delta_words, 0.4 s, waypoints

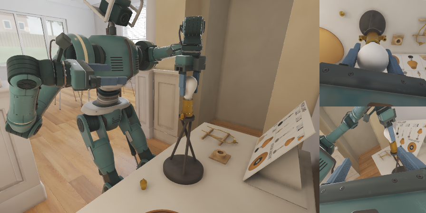R -138 63 502, 80 7 60, 58 21 -79, 110. L 106 130 579, 0 100 1, 76 0 65, 57. Base. Camera 473, 0 31 95, 100 -2 0

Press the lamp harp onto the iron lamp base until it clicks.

L open 16 B500500500
